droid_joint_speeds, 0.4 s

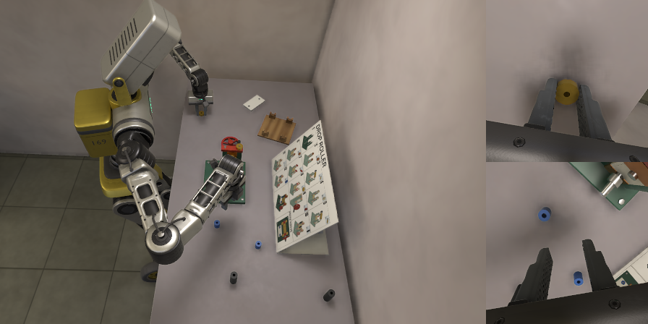R joints 112 83 -110 129 94 -90 98, 319 -320 152, 0 0 -100, 79 62 0, 36. L joints 76 67 -101 127 -109 75 -34, 318 253 16, 0 0 -100, -99 13 0, 24. Torso joints 440. Base. Camera 167 -875 1166, 19 56 -80, 97 -24 6

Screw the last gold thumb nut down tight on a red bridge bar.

[0.00, 0.00, 0.00, 0.00, 0.00, 0.00, 0.00, 0.67, 0.01, 0.01, 0.01, 0.01, 0.02, 0.01, -0.01, 1.00, 0.000, 0.000, 0.000, 0.000]
